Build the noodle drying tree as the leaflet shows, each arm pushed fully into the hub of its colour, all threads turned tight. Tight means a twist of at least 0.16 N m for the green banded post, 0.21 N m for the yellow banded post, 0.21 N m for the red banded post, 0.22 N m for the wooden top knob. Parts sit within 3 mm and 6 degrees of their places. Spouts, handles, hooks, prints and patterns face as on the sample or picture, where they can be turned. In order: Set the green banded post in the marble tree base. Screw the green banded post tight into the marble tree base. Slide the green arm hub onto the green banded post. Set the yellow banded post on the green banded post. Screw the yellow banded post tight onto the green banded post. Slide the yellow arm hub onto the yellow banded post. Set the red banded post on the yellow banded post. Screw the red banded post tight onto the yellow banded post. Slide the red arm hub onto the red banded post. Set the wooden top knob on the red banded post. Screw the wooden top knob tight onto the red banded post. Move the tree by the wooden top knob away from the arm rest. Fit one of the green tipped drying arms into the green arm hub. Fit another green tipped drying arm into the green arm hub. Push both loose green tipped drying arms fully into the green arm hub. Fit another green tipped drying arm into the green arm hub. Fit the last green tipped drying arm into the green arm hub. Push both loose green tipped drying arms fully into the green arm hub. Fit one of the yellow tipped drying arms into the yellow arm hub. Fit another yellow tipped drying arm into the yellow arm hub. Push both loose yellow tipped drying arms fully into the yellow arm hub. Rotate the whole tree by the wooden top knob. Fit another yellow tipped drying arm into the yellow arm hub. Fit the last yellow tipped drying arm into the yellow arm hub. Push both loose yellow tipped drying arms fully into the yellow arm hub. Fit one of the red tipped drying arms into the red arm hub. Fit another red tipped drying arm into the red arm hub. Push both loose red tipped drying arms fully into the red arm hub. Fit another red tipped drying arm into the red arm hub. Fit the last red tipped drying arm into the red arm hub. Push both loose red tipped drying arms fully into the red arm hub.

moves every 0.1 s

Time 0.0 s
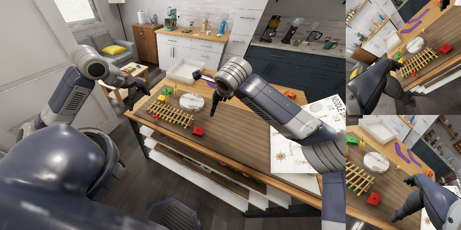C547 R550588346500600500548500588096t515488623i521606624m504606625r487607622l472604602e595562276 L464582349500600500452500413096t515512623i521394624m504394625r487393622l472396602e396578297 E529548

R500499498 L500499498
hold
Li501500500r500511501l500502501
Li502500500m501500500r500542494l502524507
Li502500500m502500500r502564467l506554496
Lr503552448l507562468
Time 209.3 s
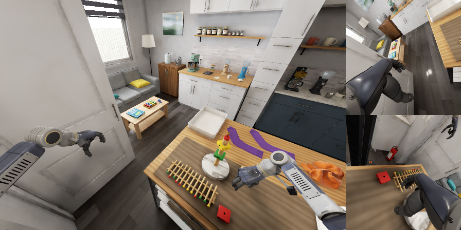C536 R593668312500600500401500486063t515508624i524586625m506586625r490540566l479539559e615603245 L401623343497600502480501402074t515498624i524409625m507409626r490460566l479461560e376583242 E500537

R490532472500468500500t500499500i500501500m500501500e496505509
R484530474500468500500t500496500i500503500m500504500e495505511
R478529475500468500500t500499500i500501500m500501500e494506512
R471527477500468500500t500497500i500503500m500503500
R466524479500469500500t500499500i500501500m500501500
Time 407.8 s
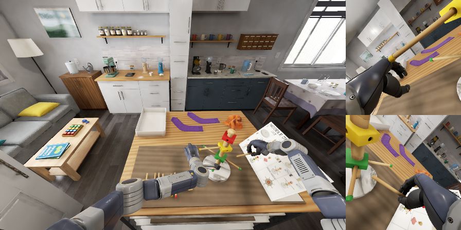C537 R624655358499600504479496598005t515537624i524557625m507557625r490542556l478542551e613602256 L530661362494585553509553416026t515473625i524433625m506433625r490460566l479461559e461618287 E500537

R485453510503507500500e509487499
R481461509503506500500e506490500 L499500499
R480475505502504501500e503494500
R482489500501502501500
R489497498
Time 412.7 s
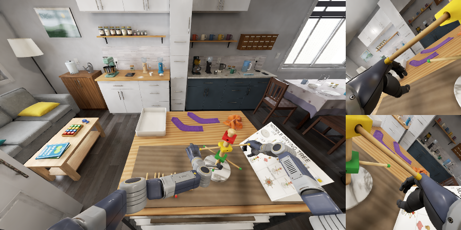C537 R623664363499600509489491599026t515526625i524567625m507567625r490540566l479539560e610606259 L533661363494585553510553416026t515473625i524433625m506433625r490460566l479461559e465616288 E500537

R492499498 L505500500
R490499498 L507499500
R489500498501499499500 L508499500
R488500498 L509498499
R486499498 L510498498
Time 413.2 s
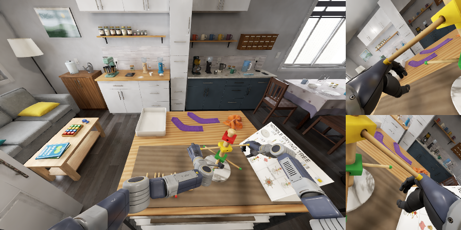C537 R621664363497600509490491599026t515526625i524567625m507567625r490540566l479539560e609607257 L536662364495585553511553416026t515473625i524433625m506433625r490460566l479461559e468615288 E500537

R485500498 L510498498
R486500498 L509498498
R486500499 L509498499
R485500499 L509497499
R486500498 L510497498
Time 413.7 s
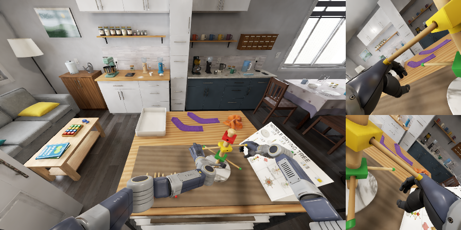C537 R617664362496600509490490599026t515526625i524567625m507567625r490540566l479539560e609608256 L539662364496585553512553416026t515473625i524433625m506433625r490460566l479461559e471614288 E500537

R487500499
L509496497
hold
hold
R499499501 L499496495
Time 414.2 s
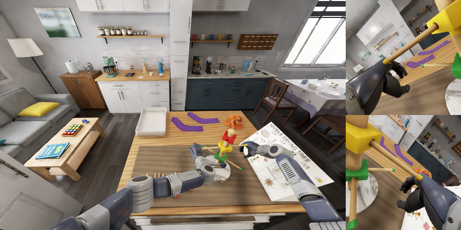C537 R617664362494599509491490599026t515526625i524567625m507567625r490540566l479539560e609608256 L539663365499585553512552416026t515473625i524433625m506433625r490460566l479461559e471614288 E500537

R510496502i500501500 L490496494
R521488501500498494500e507487508 L479498496e488502502
R526478500500497496500t500499500i500502500m500501500e510482508 L471499497
R527465499500496497500e513478509 L466499498
R527454499500494498500t500498500i500502500m500502500 L464500498
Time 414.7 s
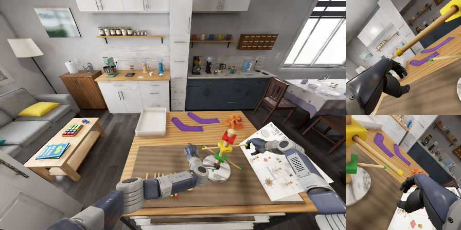C537 R626658363498600508485492599027t515526625i524568625m507568625r490540566l479539560e613601259 L530662363495585553510553416026t515473625i524433625m506433625r490460566l479461559e459618287 E500537

R520448498499492499500 L469499499
R507448496499490500500t500497500i500503500m500503500 L477499498
R492448495499488499500t500497500 L487500498
R479448495498487499500t500496500i500503500m500504500e509475504 L495500499
R471448495498486499500i500503500e508475505
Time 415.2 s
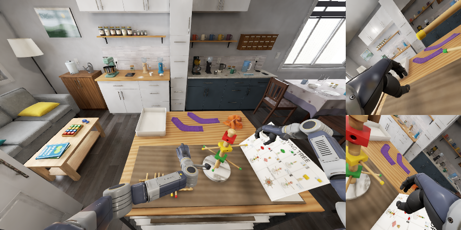C537 R629628361499600506465494593035t515522625i524572625m507572625r490540566l479539560e619588262 L518662363494585553510553416026t515473625i524433625m506433625r490460566l479461559e450622284 E500537

R466448495498485499500t500496500i500503500m500503500e505477507
R463450495498485500500i500503500m500503500e503477510
R462452495498485500500t500496500i500503500m500503500e502475512
R460459494498486499500i500503500m500503500
R458467494499487499500t501497500i500503500m500503500
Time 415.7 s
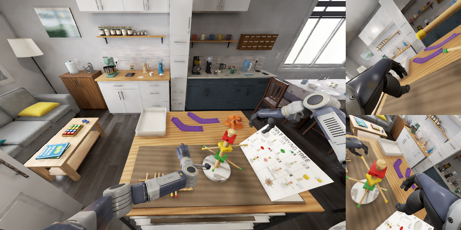C537 R610601359500600503440498580045t514517625i524577625m507577625r490540566l479539560e621576266 L518662363494585553510553416026t515473625i524433625m506433625r490460566l479461559e450621284 E500537

R456478495499488500500
R454488496499489500500t500497500i500502500m500503500e495496513
R453498497499490500500t500498500e495499511
R455505497499492500500t500498500i500502500e494503512
R462508497499494500500e494506510
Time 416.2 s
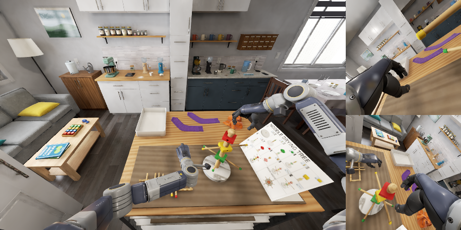C537 R586597357500600501426500567051t515514625i524579625m507580625r490540566l479539560e619574272 L518662363494585553510553416026t515473625i524433625m506433625r490460566l479461559e451621284 E500537

R473508498500496500500
R486505498500498500500
R495501498
hold
hold
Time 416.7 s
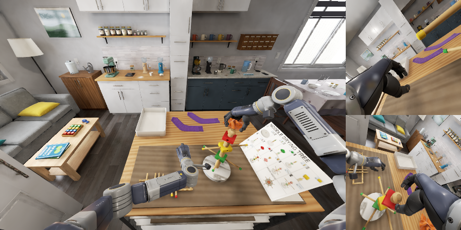C537 R579599357501600500423500564052t515513625i524580625m507580625r490540566l479539560e618576273 L518662363494585553510553416026t515473625i524433625m506433625r490460566l479461559e451621284 E500537

R500508500
R500516501
R500519501
R500519500t500505500i500496500m500496500
R499518499t500506500i500495500m500495500
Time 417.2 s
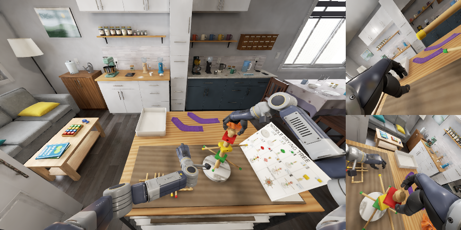C537 R579606358500600500423500564052t515514625i524580625m507580625r490540566l479539560e617581272 L518662363494585553510553416026t515473625i524433625m506433625r490460566l479461559e451621284 E500537

R499515498m500495500e499507498
R499508498t500505500i500496500m500495500e500502499
Rt500504500i500496500m500495500
Rt500504500i500496500m500495500
Rt500504500i500496500m500495500
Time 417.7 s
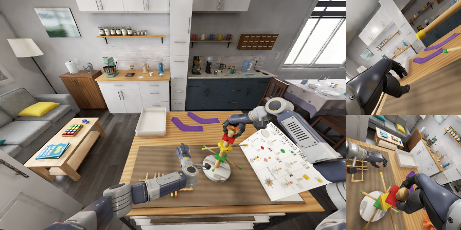C537 R579612358500600500423500564035t515522625i524572625m507571625r490540566l479539560e617583271 L518662363494585553510553416026t515473625i524433625m506433625r490460566l479461559e451621284 E500537

Rt500505500i500496500m500495500
Rt500505500i500496500m500495500
Rt500505500i500496500m500495500
Rt500500499i500496500m500495500
Ri500496500m500495500
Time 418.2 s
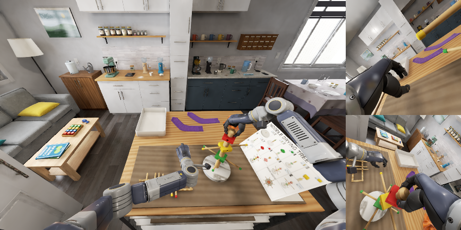C537 R579612358500600500423500564025t515526625i524567625m507564626r490540566l479539560e617582271 L518662363494585553510553416026t515473625i524433625m506433625r490460566l479461559e451621284 E500537

Rt500503499i500501500m500499499
Rt501517497i499496499m499495498r500500499l500500499
Rt502529491i498491497m499490495r500500497l500500497
R498499498t503535486i498485495m499485493l501500497
Rt503532487i498484495r500500497
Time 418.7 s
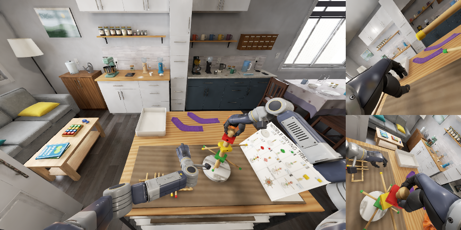C537 R579612358500600500423500564020t515530624i523566625m506563625r490540564l479539558e617583271 L518662363494585553510553416026t515473625i524433625m506433625r490460566l479461559e450621284 E500537

Ri498484495m500484493r500500497l501501497
L498499499
Rr500500497
R497498498499500500500r500500497l500500498
R497497498
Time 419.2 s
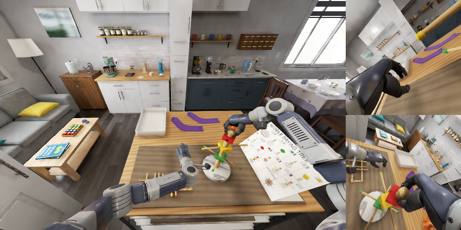C537 R579612358499600501423499564019t516531624i524566625m507563625r491540559l479540554e616583271 L518662363494585553510553416026t515473625i524433625m506433625r490460566l479461559e450621284 E500537

R497494498500500500500r500501498l500500498
R497491498501500501500
R497489498
R496487498501500501500i497483494r499501499l500501499
R496484498t503532487i497484495
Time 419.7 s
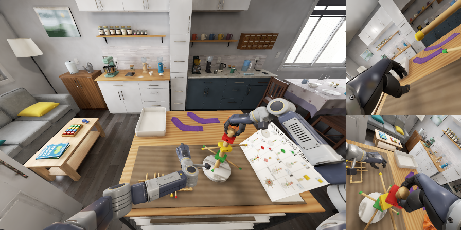C537 R579611357498600501423497564019t516530624i524566625m507563626r490541557l479540552e616584269 L518662362494585552510553416026t515473625i524433625m506433625r490460566l479461559e450621283 E500537

R497483497501503501500
R498484497501509501500r500501499l500501499
R498487496501516500500
R497488496501522500500e505495492
R498480497501526501500e506492492
